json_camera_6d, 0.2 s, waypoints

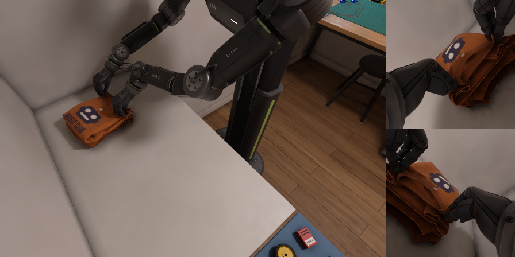R -399 -152 963, -21 79 57, -58 37 -73, 0, tips 9 32 106, 14 44 106, 1 42 107, -10 38 102, -23 40 92. L -299 -72 903, -14 67 73, 84 -31 45, 0, tips 10 -35 104, 17 -35 103, 2 -45 107, -11 -38 102, -23 -40 92. Base. Camera 738, -1 -61 -79
{"right": {"position": [-0.399, -0.152, 0.963], "rotation": [0.789, 0.485, -0.377, -0.576, 0.372, -0.728], "gripper": 0.000, "thumb": [0.009, 0.032, 0.106], "index": [0.014, 0.044, 0.106], "middle": [0.001, 0.042, 0.107], "ring": [-0.010, 0.038, 0.102], "little": [-0.023, 0.040, 0.092]}, "left": {"position": [-0.299, -0.072, 0.903], "rotation": [-0.524, -0.674, 0.520, 0.840, -0.308, 0.447], "gripper": 0.000, "thumb": [0.010, -0.035, 0.104], "index": [0.017, -0.035, 0.103], "middle": [0.002, -0.045, 0.107], "ring": [-0.011, -0.038, 0.102], "little": [-0.023, -0.040, 0.092]}, "base": [0.000, 0.000, 0.000]}

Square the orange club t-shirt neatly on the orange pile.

{"right": {"position": [-0.395, -0.157, 0.960], "rotation": [0.790, 0.485, -0.377, -0.573, 0.363, -0.735], "gripper": 0.000, "thumb": [0.015, 0.056, 0.098], "index": [0.016, 0.031, 0.101], "middle": [0.003, 0.034, 0.103], "ring": [-0.010, 0.038, 0.102], "little": [-0.024, 0.041, 0.092]}, "left": {"position": [-0.295, -0.078, 0.900], "rotation": [-0.524, -0.675, 0.520, 0.834, -0.283, 0.474], "gripper": 0.000, "thumb": [0.015, -0.052, 0.096], "index": [0.016, -0.029, 0.100], "middle": [0.003, -0.038, 0.103], "ring": [-0.011, -0.039, 0.102], "little": [-0.023, -0.040, 0.092]}, "base": [0.000, 0.000, 0.000]}
